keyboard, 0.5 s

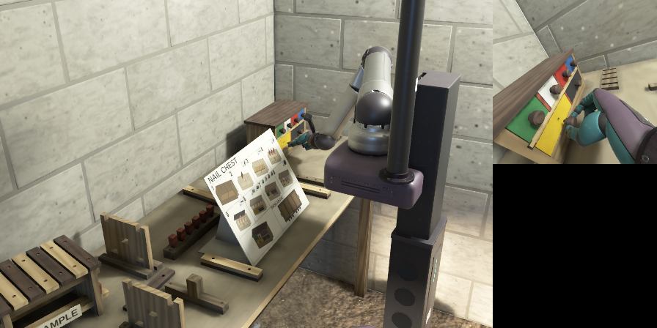R 163 852 1984, -74 50 44, 51 0 86, 8, tips 15 29 124, 16 60 125, 6 45 63, -10 43 56, -22 42 51. Base. Camera 930, -1 43 90, 100 3 0

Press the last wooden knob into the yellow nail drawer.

> a11 r3 w9 i1 q1 x8
